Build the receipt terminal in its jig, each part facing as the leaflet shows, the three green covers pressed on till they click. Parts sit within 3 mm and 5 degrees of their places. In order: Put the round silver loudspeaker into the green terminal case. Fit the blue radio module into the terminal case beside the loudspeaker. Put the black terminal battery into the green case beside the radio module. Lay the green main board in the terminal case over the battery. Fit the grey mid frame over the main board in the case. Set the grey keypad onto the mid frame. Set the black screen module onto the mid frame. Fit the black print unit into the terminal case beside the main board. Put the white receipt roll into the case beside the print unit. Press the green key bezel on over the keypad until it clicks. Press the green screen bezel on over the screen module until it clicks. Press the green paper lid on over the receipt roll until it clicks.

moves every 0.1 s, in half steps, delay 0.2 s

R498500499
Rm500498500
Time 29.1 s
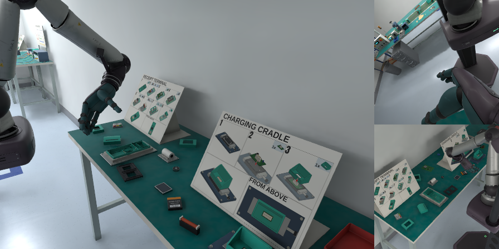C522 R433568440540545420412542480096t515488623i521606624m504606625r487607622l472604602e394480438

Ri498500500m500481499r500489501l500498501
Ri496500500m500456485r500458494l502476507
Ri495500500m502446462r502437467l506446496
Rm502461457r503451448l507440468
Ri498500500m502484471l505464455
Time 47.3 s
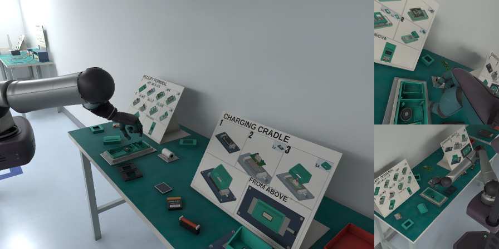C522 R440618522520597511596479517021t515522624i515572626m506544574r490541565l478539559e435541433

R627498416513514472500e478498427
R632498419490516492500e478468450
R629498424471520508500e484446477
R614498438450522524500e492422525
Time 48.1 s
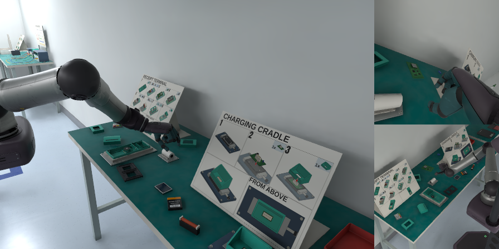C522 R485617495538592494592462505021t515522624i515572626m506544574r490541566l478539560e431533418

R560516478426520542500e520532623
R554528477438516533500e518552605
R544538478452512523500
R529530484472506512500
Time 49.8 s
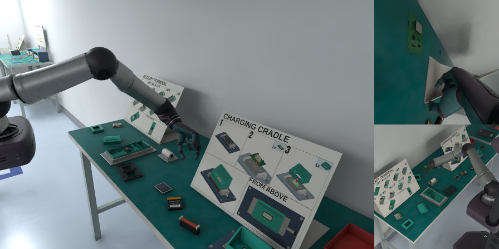C522 R500624486501576435600499500021t515522624i515572626m506544574r490541566l478539560e431529460

Re468476566
Re466482567
Re468488560
hold
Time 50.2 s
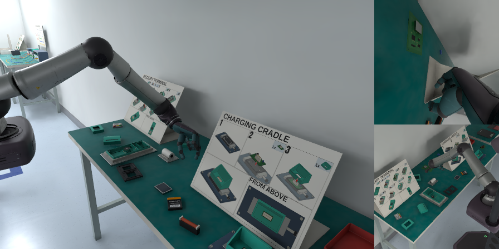C522 R500624486501576435600499500021t515522624i515572626m506544574r490541566l478539560e426523471

hold
hold
hold
hold
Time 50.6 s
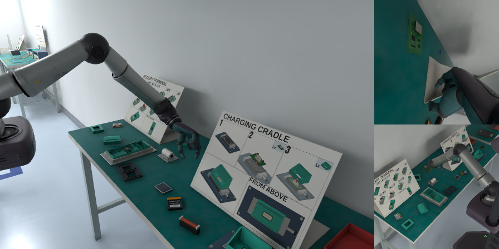C522 R500623486501576435600499500021t515522624i515572626m506544574r490541566l478539560e421521478

B502500500
B510501500
B523503500
B536505500
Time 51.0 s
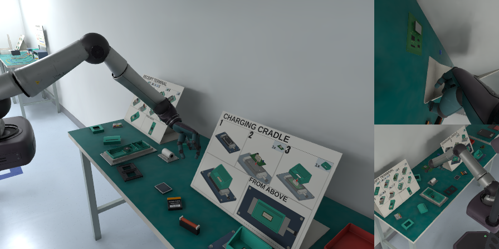C522 R501623486501576435600499500021t515522624i515572626m506544574r490541566l478539560e422521479

B546506500
B553506500
B556507500
B556507500
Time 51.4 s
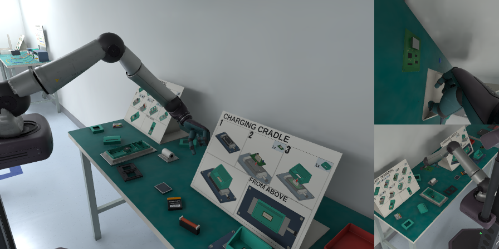C522 R514623497501576435600499500021t515522624i515572626m506544574r490541566l478539560e432521487

B552506501
B545505501
B535504500
B522503500
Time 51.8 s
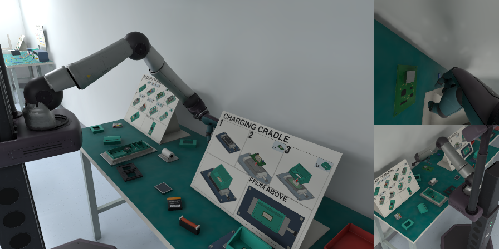C522 R532624512501576435600499500021t515522624i515572626m506544574r490541566l478539560e451521502

B509501500
hold
hold
hold
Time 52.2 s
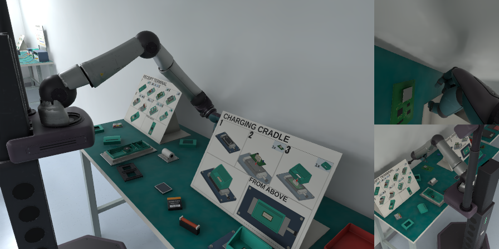C522 R538623516501576435600499500021t515522624i515572626m506544574r490541566l478539560e459520508

hold
hold
hold
hold
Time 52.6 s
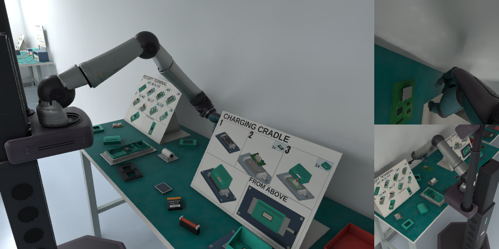C522 R538623516501576435600499500021t515522624i515572626m506544574r490541566l478539560e459521508

R521506472
R549512443
R577522409
R593526392500500500500
R602528379
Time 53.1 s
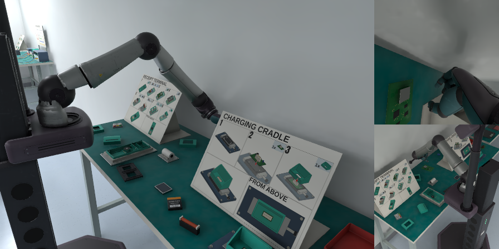C522 R542624512501576435600499500021t515522624i515572626m506544574r490541566l478539560e461522506

R604528379
R598526385500500500500
R589524398
R571522417
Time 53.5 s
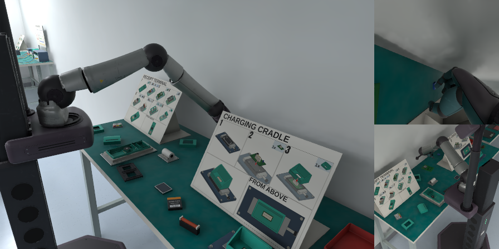C522 R559629493500575434600499500021t515522624i515572626m506544574r490541566l478539560e469532496

R552520439
R529514463
hold
hold
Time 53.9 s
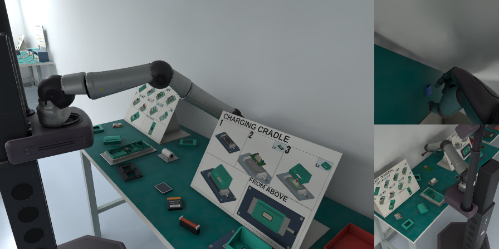C522 R573634477500575434600500499021t515522624i515572626m506544574r490541566l478539560e473545487

hold
hold
R499508502499502498500
R501518504
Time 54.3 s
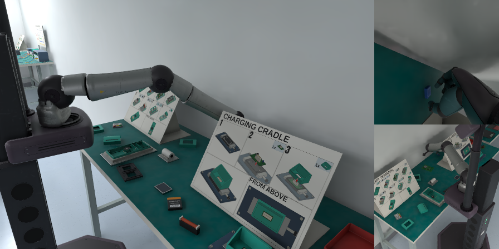C522 R575635475500575434600499500021t515522624i515572626m506544574r490541566l478539560e474547486

R501524504
R499522502t501505500i500494500
R498514501
R498508499t500504500i500493499
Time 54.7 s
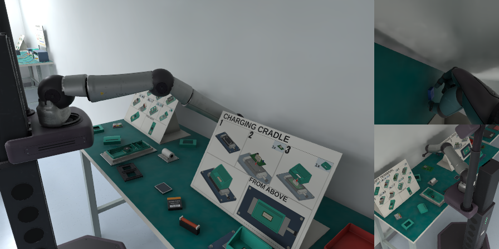C522 R575638476500575434600499499020t515522624i515572626m506544574r490541566l478539560e474551486

Rt500504500i500493499
Rt501504500i500494500
Rt501505500
R496504499t502505500i501494500
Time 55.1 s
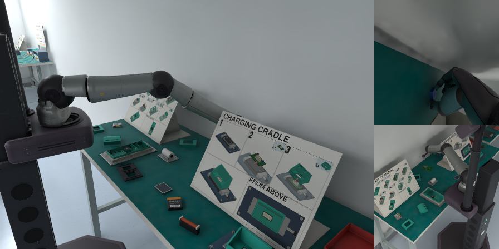C522 R575639476500575434600498499012t513527624i515565625m506543574r490541566l478539560e474553487

Rt501502500
Rt501504499i501493498r500500499
Rt502508497i502489496m500500497r500500497l501501498
Rt502512496i502486495
